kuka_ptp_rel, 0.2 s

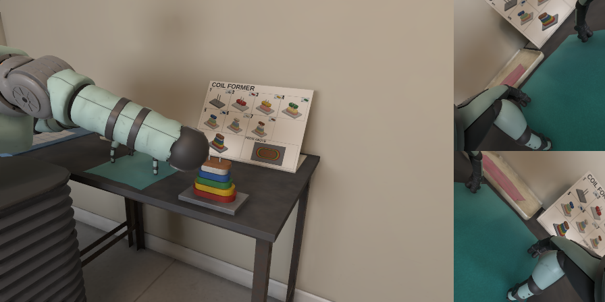R joints 31 69 -40 135 54 -90 97, 430 -245 17, 1 0 -100, 100 -2 1, 69, tips 13 -2 105, 18 80 105, 3 80 105. L joints 60 14 -63 108 60 -131 127, 434 -56 17, 1 0 -100, -100 2 -1, 70, tips 13 2 104, 18 -81 105, 3 -81 105. Torso joints 187. Base. Camera -290 -825 407, 85 41 -34, 45 -89 3

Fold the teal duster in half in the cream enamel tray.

R: PTP_REL {A1 -0.40, A2 -0.30, A3 -0.28, A4 -0.61, A5 -0.96, A6 0.78, A7 -0.46}
L: PTP_REL {A1 -0.27, A2 0.24, A3 -0.52, A4 -0.20, A5 -0.88, A6 1.05, A7 -0.36}
L: GRIP(69.9)
